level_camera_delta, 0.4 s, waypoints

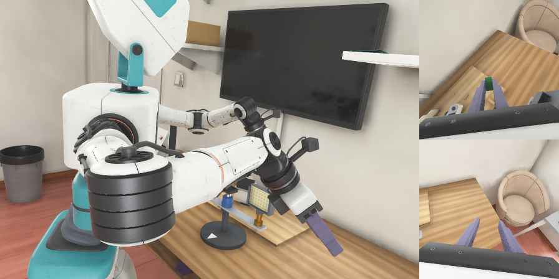R 277 347 575, 66 74 10, 15 0 -99, 54. L 278 369 1002, 57 82 -7, -9 -2 -100, 20. Base. Camera 600, 2 26 97, 100 -9 0

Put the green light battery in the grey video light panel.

R500500500499500501500 L456443415509557509481 B500500500
